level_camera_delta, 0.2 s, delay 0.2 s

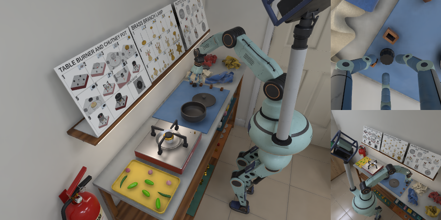R 176 913 1492, -13 99 7, -39 1 -92, 45, tips 0 -30 147, 26 16 147, -26 15 147. Base. Camera 1791, -4 62 78, 100 7 0

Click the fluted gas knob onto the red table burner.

R498524500494500487499t500501500i499499500m501500500 B500500500
